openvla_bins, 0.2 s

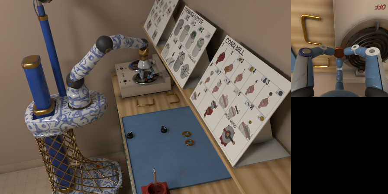R 1 -121 1981, 7 85 51, 33 -51 80, 25, tips 0 -22 132, 19 9 132, -16 9 132. Base. Camera 1034, -8 -85 -52

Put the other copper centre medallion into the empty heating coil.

127 108 159 128 128 128 19 128 128 128 128 128 128 128 128 128 128 128 128
